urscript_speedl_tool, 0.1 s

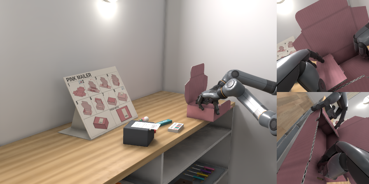R 423 535 2006, -29 93 23, -77 -8 -64, 0, tips 16 40 123, 24 55 124, 6 52 125, -13 51 121. L 365 489 1833, -19 91 36, 83 34 -44, 81, tips 16 28 115, 28 -97 124, 6 -40 65, -13 -47 115. Base. Camera 1406, 0 22 98, 100 -2 0

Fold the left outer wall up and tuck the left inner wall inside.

speedl(in_tool([0.000, 0.000, 0.000, 0.00, 0.00, 0.00]), a=5) # right
rq_move(255) # right
set_thumb([0.008, 0.079, -0.051]) # right
set_index([0.002, -0.050, -0.026]) # right
set_middle([0.000, -0.023, -0.018]) # right
set_ring([0.002, -0.019, -0.006]) # right
speedl(in_tool([-0.011, 0.025, 0.014, -0.41, -0.45, 0.07]), a=5) # left
rq_move(83) # left
set_thumb([0.000, 0.000, 0.000]) # left
set_index([0.000, 0.000, 0.000]) # left
set_middle([0.000, 0.000, 0.000]) # left
set_ring([0.000, -0.010, 0.000]) # left
set_base([0.000, 0.000, 0.00])
